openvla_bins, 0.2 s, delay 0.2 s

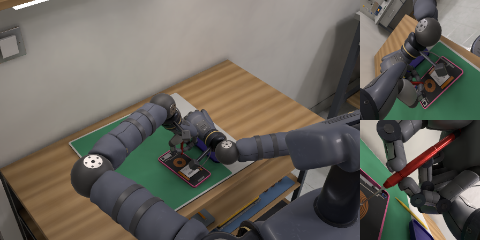R 23 14 1440, -27 -1 96, -50 -85 -15, 0, tips 35 65 102, 21 42 64, 5 40 64, -10 38 59, -22 38 55. L 2 100 1326, -22 76 61, -81 20 -55, 0, tips 19 -36 106, 19 -57 107, 6 -45 63, -11 -43 56, -22 -42 51. Base. Camera 1796, 2 -75 -66

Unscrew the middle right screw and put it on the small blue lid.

128 128 128 128 128 128 0 128 128 128 128 128 128 128 128 128 128 128 128 128 128 128 128 128 128 129 110 112 0 128 128 128 128 128 128 128 128 128 128 128 128 128 128 128 128 128 128
